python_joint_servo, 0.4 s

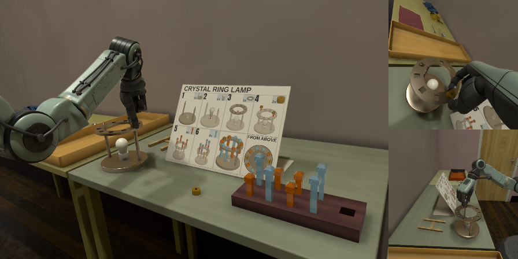R joints -21 39 82 22 -90 -33, 680 335 160, 0 0 -100, 50 87 0, 13, tips 11 33 149, 30 77 149, 9 54 84, -13 50 75. Torso joints 630. Base. Camera 297 -530 397, 56 77 -29, 79 -61 -9
arm.servo_j([-0.375, 0.672, 1.425, 0.386, -1.565, -0.569])
arm.gripper.move(0.013)
arm.move_thumb(0.011, 0.033, 0.149)
arm.move_index(0.030, 0.077, 0.149)
arm.move_middle(0.009, 0.054, 0.084)
arm.move_ring(-0.013, 0.050, 0.075)
torso.move(0.630)
base.move(0.000, 0.000, 0.000)

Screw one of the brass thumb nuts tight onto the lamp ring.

arm.gripper.move(0.000)
arm.move_thumb(0.009, 0.049, 0.148)
arm.move_index(0.033, 0.062, 0.147)
arm.move_middle(0.009, 0.054, 0.083)
